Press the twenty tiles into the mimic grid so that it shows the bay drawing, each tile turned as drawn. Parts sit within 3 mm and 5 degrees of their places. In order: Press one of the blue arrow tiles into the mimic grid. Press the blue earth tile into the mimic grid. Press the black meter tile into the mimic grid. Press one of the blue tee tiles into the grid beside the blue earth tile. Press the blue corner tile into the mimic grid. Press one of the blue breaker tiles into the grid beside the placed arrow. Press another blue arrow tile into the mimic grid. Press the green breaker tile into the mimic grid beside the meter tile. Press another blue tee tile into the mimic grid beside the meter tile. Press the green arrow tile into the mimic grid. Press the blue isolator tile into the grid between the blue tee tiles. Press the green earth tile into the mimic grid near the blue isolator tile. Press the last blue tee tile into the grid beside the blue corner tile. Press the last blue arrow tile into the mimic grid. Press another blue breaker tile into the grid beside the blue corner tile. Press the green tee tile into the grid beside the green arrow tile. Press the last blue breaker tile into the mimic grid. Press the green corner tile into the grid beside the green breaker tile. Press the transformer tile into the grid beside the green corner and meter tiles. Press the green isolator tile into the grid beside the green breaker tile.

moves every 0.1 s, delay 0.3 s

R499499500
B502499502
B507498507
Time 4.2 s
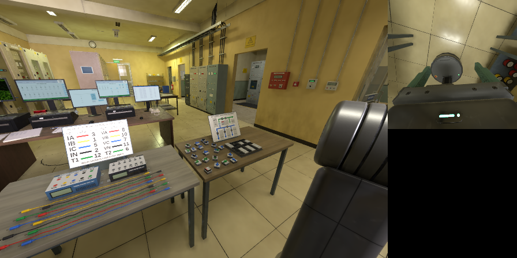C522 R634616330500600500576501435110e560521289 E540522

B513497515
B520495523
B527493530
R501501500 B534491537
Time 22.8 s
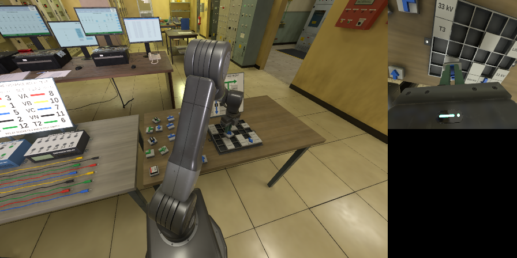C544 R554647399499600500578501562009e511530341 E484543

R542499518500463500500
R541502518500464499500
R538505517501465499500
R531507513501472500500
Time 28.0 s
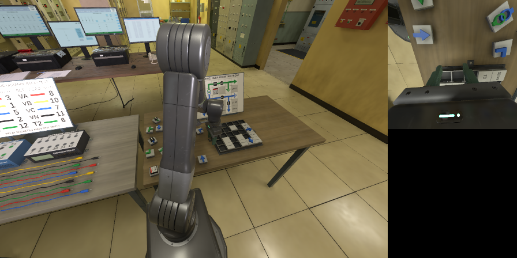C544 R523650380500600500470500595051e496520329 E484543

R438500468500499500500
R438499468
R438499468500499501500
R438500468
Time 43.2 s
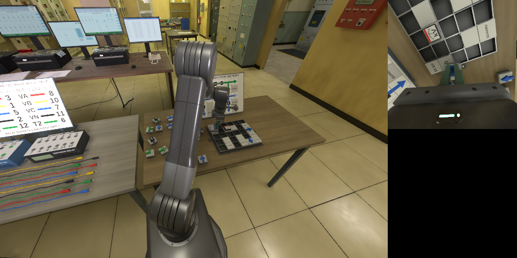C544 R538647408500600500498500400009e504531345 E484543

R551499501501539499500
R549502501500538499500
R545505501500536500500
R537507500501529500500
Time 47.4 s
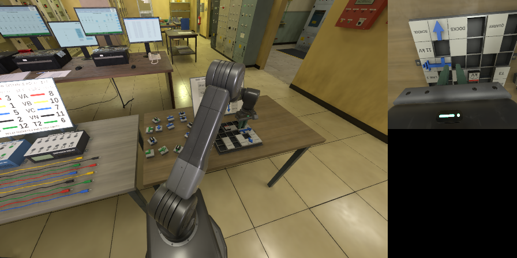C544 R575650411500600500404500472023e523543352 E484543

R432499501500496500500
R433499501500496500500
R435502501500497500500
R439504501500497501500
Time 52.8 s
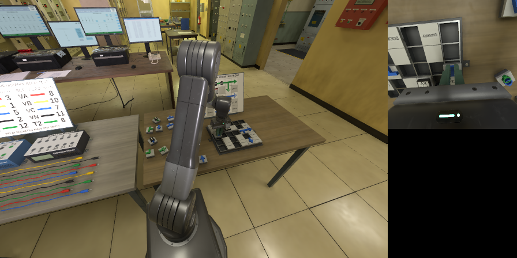C544 R539656398500600500403500474009e504530343 E484543

R499507499500500500510
R499503499500500500508
hold
hold
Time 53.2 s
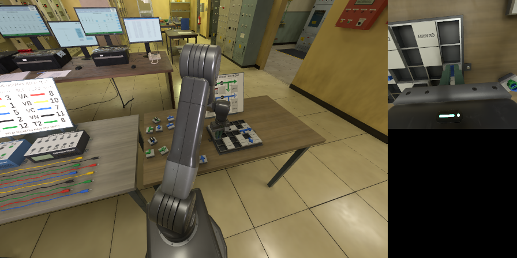C544 R539661398500600500404500474009e505532347 E484543

hold
hold
hold
hold
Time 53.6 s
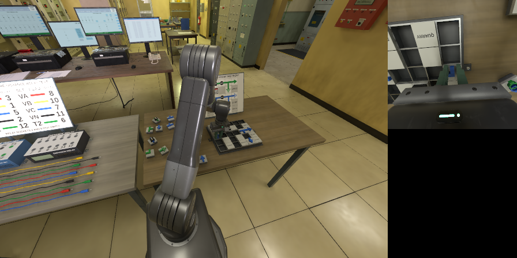C544 R539661398500600500404500474018e505532347 E484543

R500494499
R499486500
R497477502500499500500
R492474505500497500520
R482478512500494500500
R471485520500490500500
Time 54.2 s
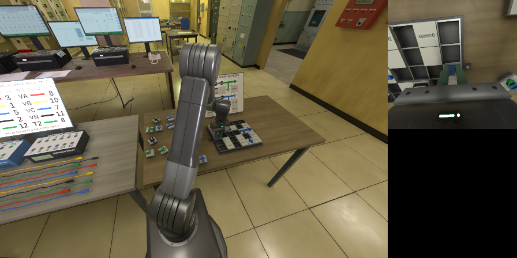C544 R539660398500600500403500474017e505531346 E484543

R461492529500487500500
R455497533500484500500
R452500535500483500500
R452500536500483500500
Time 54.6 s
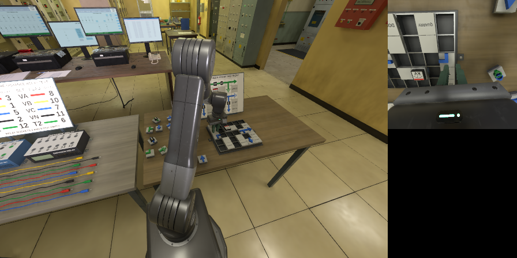C544 R532650403500600500406500465017e500529343 E484543

R453502535501483500500
R455505533501484500500
R464507526501488500500
R474509519500491501500
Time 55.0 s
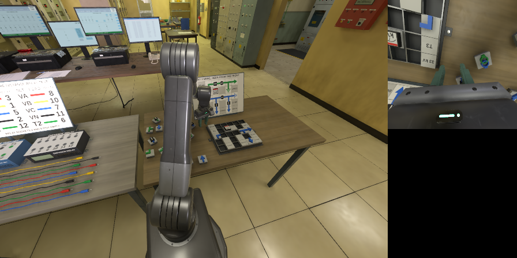C544 R513650418500600500417500444037e490532350 E484543

R485509510500495501500
R493506504
R498503500501499500500
hold
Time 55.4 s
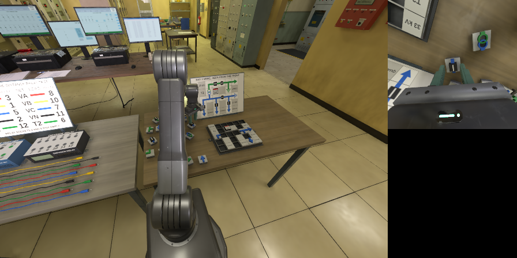C544 R497653430500600500429500429037e483538357 E484543

hold
hold
R500504499
R500509500
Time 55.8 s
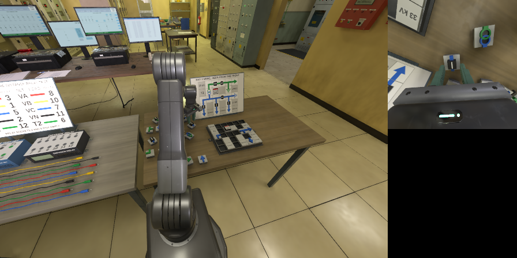C544 R495655431500600500431500427037e482540358 E484543

R500513500
R500513500500501500500
R500510499
R500506499500500500463
R500503499
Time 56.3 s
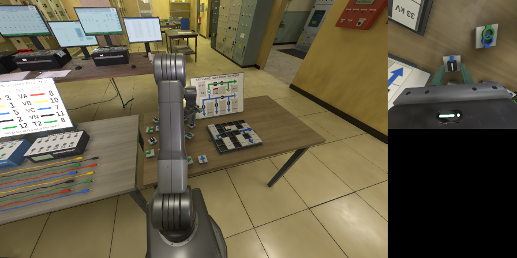C544 R495658431500600500431500428037e482541360 E484543

hold
hold
hold
hold
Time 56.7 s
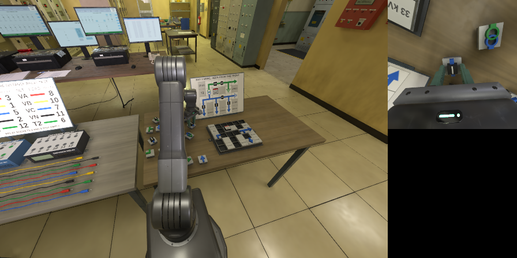C544 R495662431500600500431500428037e482543362 E484543

R500498499
R500491499
R500483498
R505474497500501500500
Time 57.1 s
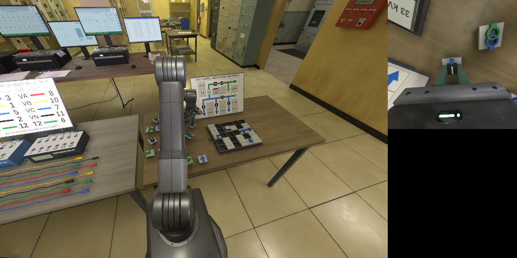C544 R495662431500600500431500428023e482543362 E484543

R512469495500502500500
R527471490500505500500
R543478485500507500500
R557488481500509500500
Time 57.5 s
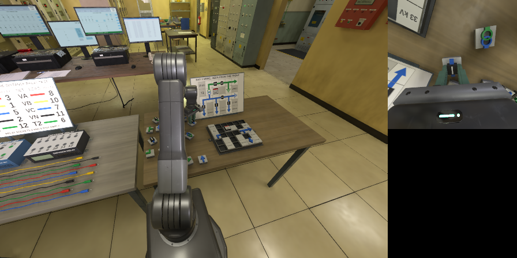C544 R497654431500600500430500429023e482540359 E484543

R564496479500511500500
R567499478500512500500
R567499477500512499500
R567499477500511499500
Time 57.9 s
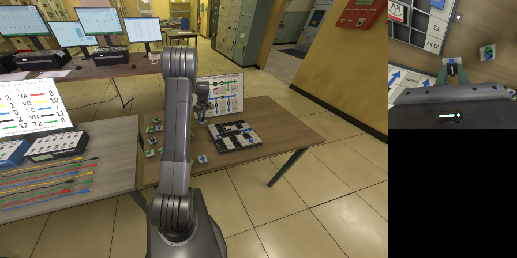C544 R513647426500600500424500435023e491535353 E484543

R567499477500511499500
R568499478500512500500
R567499477500512500500
R565502478500511499500
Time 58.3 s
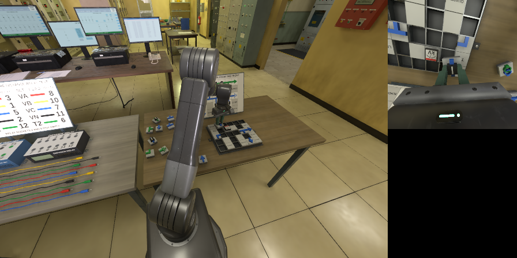C544 R545647416499600500413500451023e505535350 E484543

R561504479500510499500
R550507483499509499500
R536509488500506499500
R519508493500503499500
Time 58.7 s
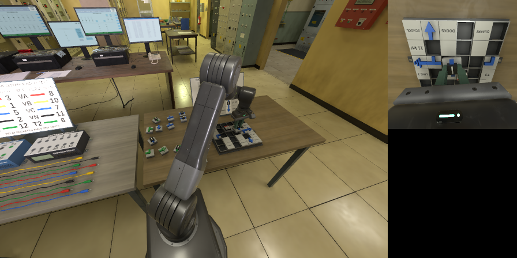C544 R574647407499600501406500466023e520538348 E484543

R508505496
R501503499500501500500
hold
hold
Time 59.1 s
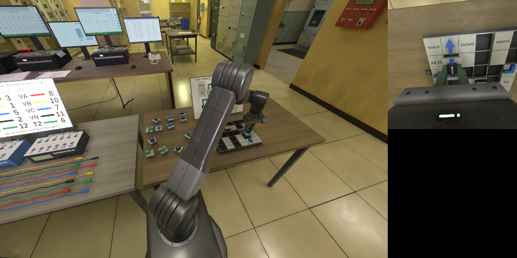C544 R587651403500600500403500474023e529543348 E484543

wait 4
R499498499
hold
hold
hold
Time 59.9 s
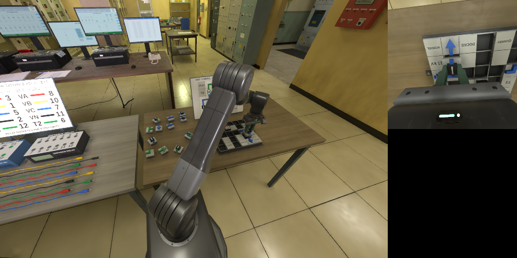C544 R587652403500600500403500475023e530544349 E484543

R500503499
R500507500
R500512500
R499514500
R499515499
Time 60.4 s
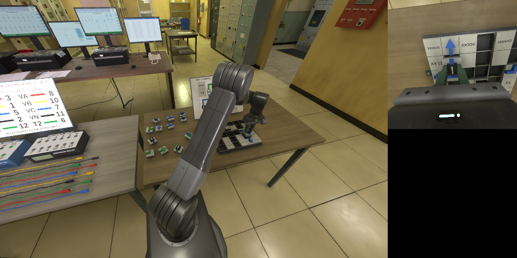C544 R587653403500600500403500475023e530544349 E484543

R499513499
R499510499
R499507499500500500510
R499503499500500500508
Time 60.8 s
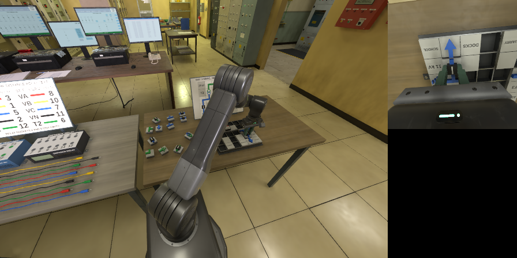C544 R587659403500600500403500475023e531547351 E484543

hold
hold
hold
hold
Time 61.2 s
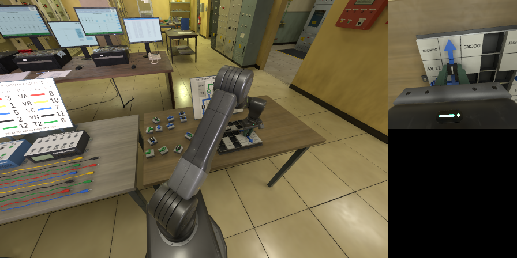C544 R587661404500600500403500475023e532548352 E484543

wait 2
R500493499
R499485499
R496477497
R490474493500500500492
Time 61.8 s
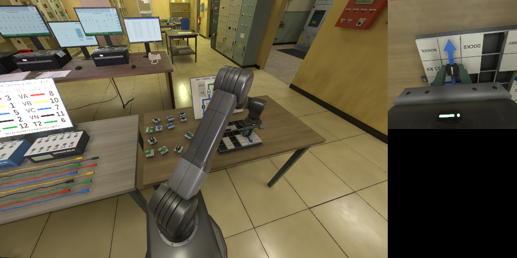C544 R587661403500600500403500475031e532548352 E484543

R479478485
R467485478
R455492471
R447497466
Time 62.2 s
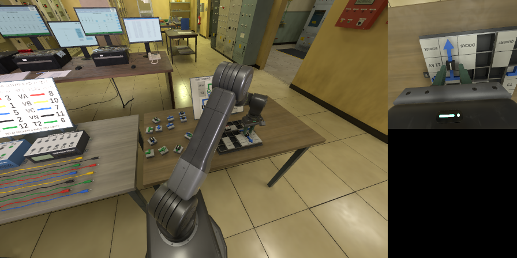C544 R586653402500600500403500475031e529544349 E484543

R443499463500501500500
R443499463
R443499463
R443500463
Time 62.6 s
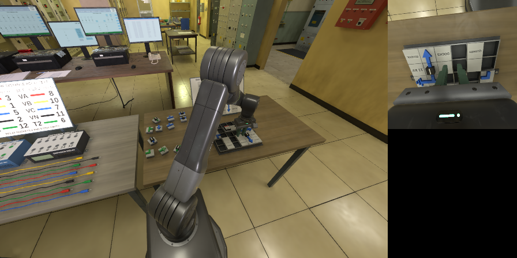C544 R571650393500600500403500475023e518531340 E484543

R443500463500501500500
R443500463
R444502464
R448505466
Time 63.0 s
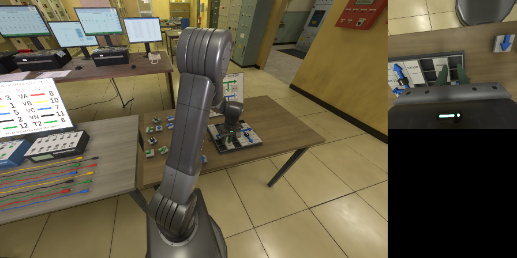C544 R544650375500600500403500476023e505521328 E484543

R458508473500501501500
R469510480
R482509489
R492507495
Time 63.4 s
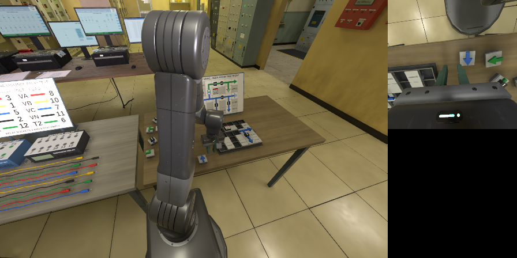C544 R522651360501600500403501476023e493515317 E484543

hold
R499501500
hold
hold
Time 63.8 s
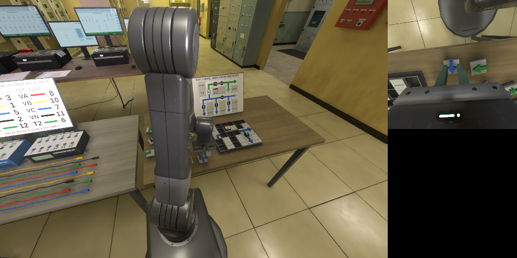C544 R513655354500600500403501477023e490514316 E484543

hold
hold
R500500500
R500501500
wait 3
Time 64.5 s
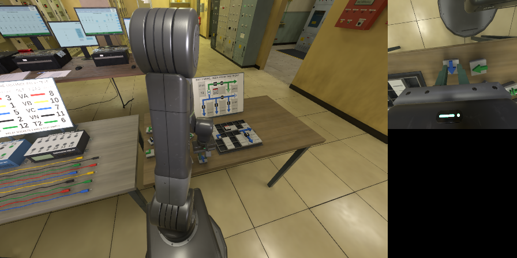C544 R513655354500600500403500477023e490515317 E484543

R501501500
R502503500
R502506500
R502508500
R501511500
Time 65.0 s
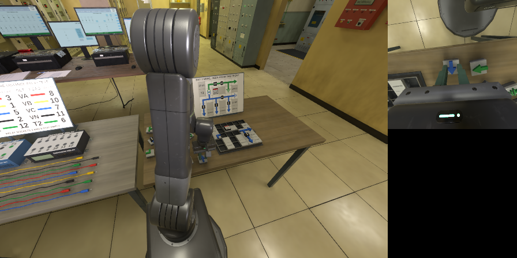C543 R513655354500600500403500477023e490515317 E484543

R500512500
R500510500
R500506500500500500477
hold
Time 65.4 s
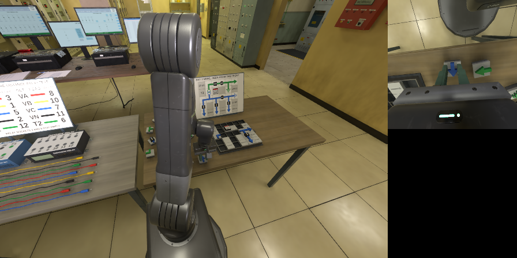C544 R514658355500600500403500477023e491517322 E484543

hold
hold
hold
hold
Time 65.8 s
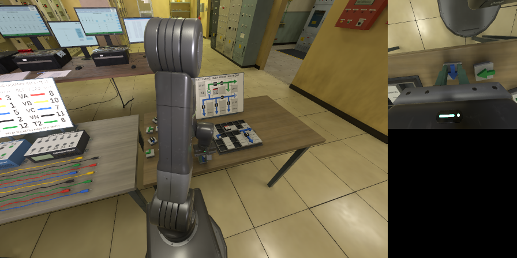C544 R514662355500600500403500477023e492518326 E484543

hold
R499492499
R500484500
R502474501500497500500
R504470502500492500500
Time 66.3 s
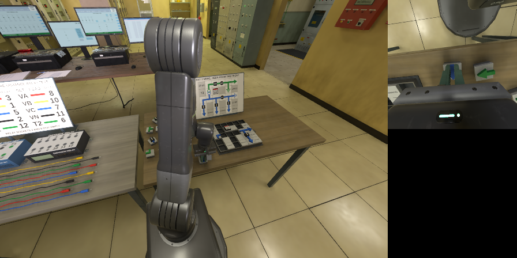C544 R514662355500600500403500477009e492518326 E484543

R509472505500483500500
R515479509500475500500
R520488512499467500500
R522496514499461500500
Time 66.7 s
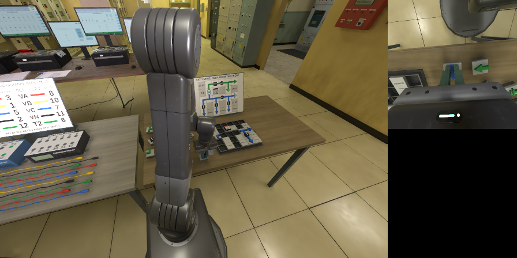C544 R515652355500600500404500472009e491514315 E484543

R524500515500459500500
R524500516500459500500
R524499515500458499500
R523500515500458499500
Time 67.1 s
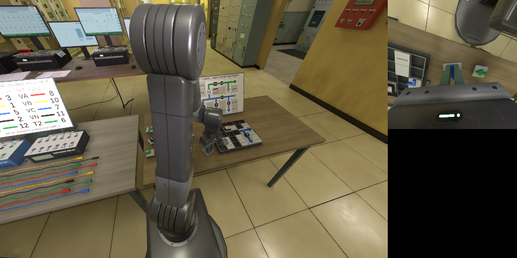C543 R521646359500600500421500438009e493514313 E484543

R523500515500458500500
R524499515500458500500
R524499515500459500500
R524499515500459500500
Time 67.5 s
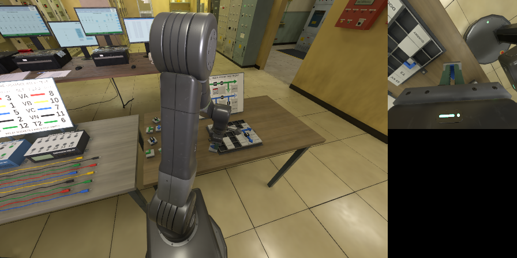C544 R533647367500600500479500402009e498516320 E484543

R523500514500458500500
R523500514501458500500
R523499515500458499500
R524499515500459499500
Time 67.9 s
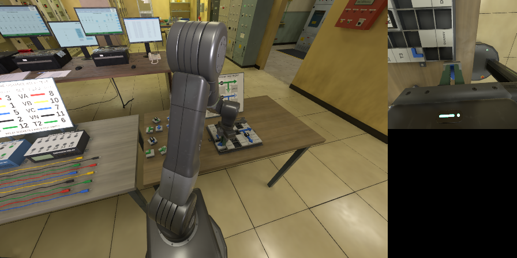C544 R543647374499600500539500408009e503520326 E484543

R523499515500459500500
R523500514500458500500
R522502514500459500500
R521504513500462499500
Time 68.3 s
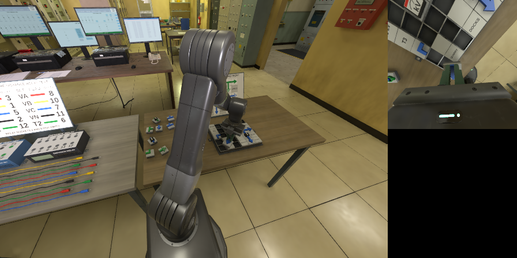C544 R553647380500600500585500447009e509523331 E484543

R517507510500469499500
R513509507501477500500
R507508504501487500500
R502506502500495500500
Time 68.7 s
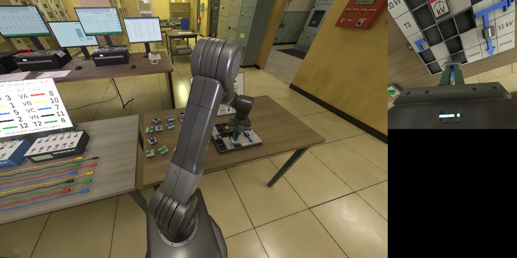C544 R563648387500600500600500503009e515528336 E484543

hold
R499500499
hold
hold
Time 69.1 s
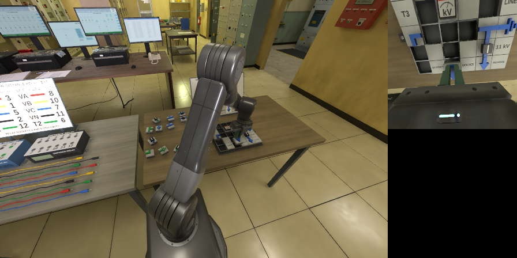C544 R566652389500600500597500526009e518531340 E484543

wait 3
R499498498
hold
R499499499
hold
hold
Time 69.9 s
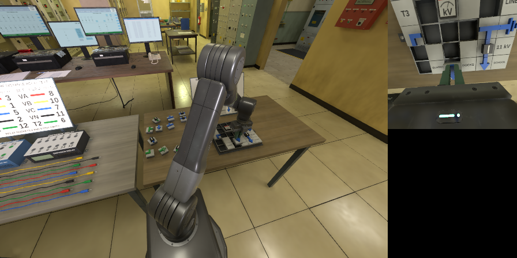C544 R566652389500600500597500525009e518531340 E484543

R500503499500499500500
R500507499
R500512499
R500514499
R500515499
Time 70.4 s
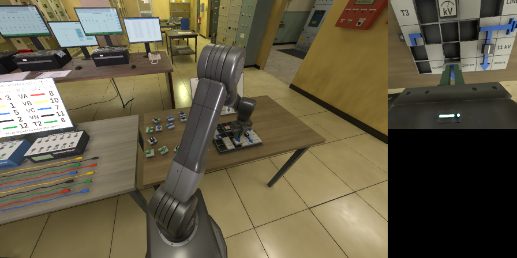C544 R567653389500600500596500526009e518531340 E484543

R500513500
R499510500
R499507499500500499510
R499503499501500500508
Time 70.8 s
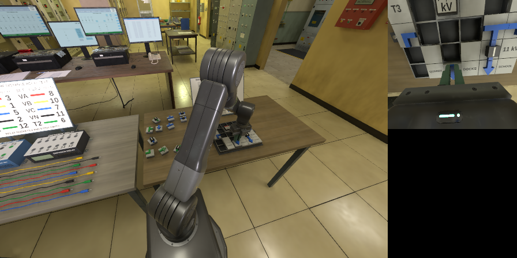C544 R567658389500600500596500526009e520534343 E484543

hold
R499502499500500500500
hold
R500501500
